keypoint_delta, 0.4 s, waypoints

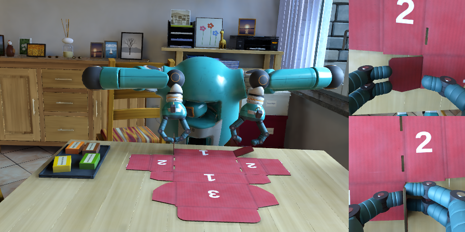R 9 377 1132, 0 94 -34, -100 0 0, 0, tips 0 -10 129, 12 5 130, -12 5 130. L 275 374 1143, -15 98 -14, -99 -15 0, 37, tips 0 28 129, 12 -27 131, -12 -27 131. Base. Camera 422, 1 24 97, 100 -3 0

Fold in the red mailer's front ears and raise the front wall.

R500503500500500500500500500t500514491i500489492m500488493 L525511491478494527485505527t500500500i500500500m500500500 B500500500
